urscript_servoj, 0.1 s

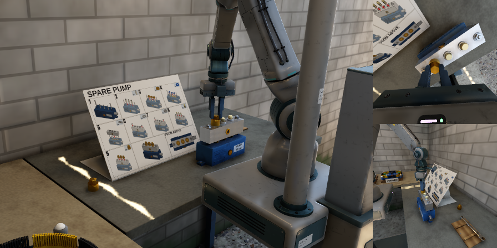R joints -50 23 -66 130 29 44 167, 414 -48 172, 0 -1 -100, -39 -92 1, 19. Torso joints 578. Base. Camera -537 845 587, 74 -59 -33, -61 -79 4
servoj([-0.8790, 0.3942, -1.1583, 2.2761, 0.5137, 0.7646, 2.9095])
rq_move(211)
set_torso([0.578])
set_base([0.000, 0.000, 0.0000])

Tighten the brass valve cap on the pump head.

servoj([-0.8790, 0.3942, -1.1578, 2.2760, 0.5133, 0.7644, 2.9086])
rq_move(176)
set_base([0.000, 0.000, -0.0001])
